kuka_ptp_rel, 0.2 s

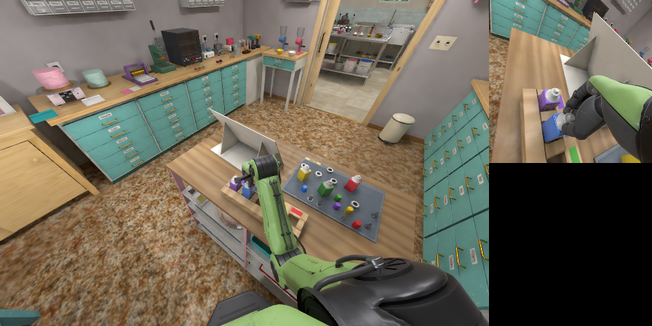R joints 17 1 118 -98 2, 524 -164 134, 0 0 -100, 100 -4 0, 15, tips 14 29 124, 24 58 125, 6 59 125, -10 43 56. Torso joints 765. Base. Head -17 46. Camera 127 -24 682, 66 -21 -72, -30 -95 0

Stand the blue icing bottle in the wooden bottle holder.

PTP_REL {A1 -0.42, A2 -0.10, A3 -0.51, A4 0.93, A5 -0.02}
GRIP(0.4)
